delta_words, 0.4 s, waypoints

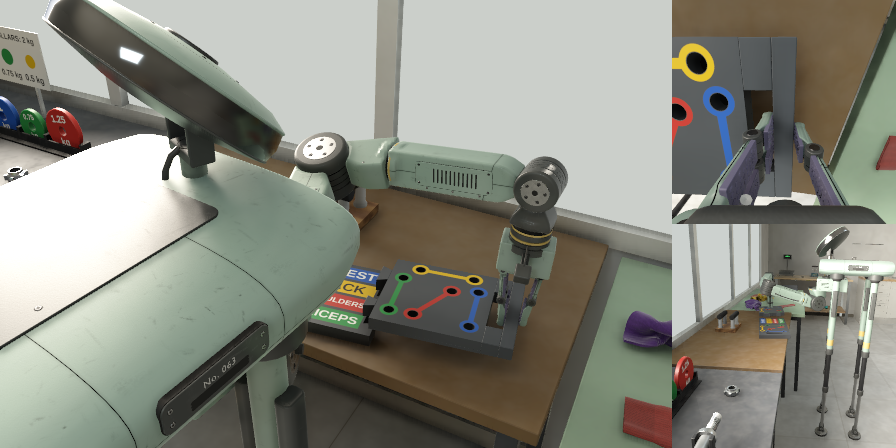R 298 725 862, -4 100 -3, 94 2 -34, 22. Base. Camera 791, 0 53 85, 100 1 0

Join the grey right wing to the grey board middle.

R right 3 down 4 tipaway 0 close 22 B500500500
